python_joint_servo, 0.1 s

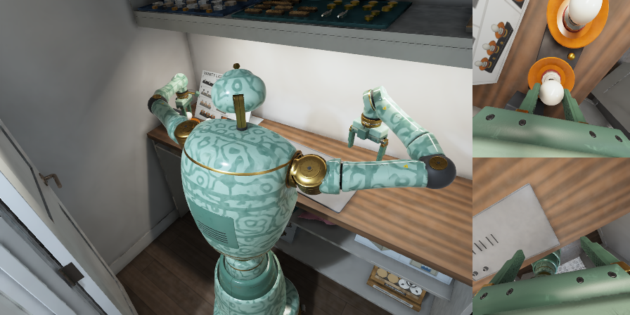R joints 127 74 -97 124 -118 130 -153, 370 -335 1087, -2 0 -100, -39 -92 1, 110. L joints 110 73 -108 56 130 -103 -62, 460 643 961, 0 -1 -100, -98 -22 0, 43. Torso joints 296. Base. Camera -541 -443 1772, 62 48 -63, 54 -83 -10
right.servo_j([2.220, 1.298, -1.691, 2.161, -2.064, 2.265, -2.666])
right.gripper.move(0.110)
left.servo_j([1.916, 1.272, -1.881, 0.980, 2.267, -1.804, -1.090])
left.gripper.move(0.043)
torso.move(0.296)
base.move(0.000, 0.000, 0.000)

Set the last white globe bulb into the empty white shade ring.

left.servo_j([1.891, 1.271, -1.880, 0.976, 2.260, -1.773, -1.108])
left.gripper.move(0.037)
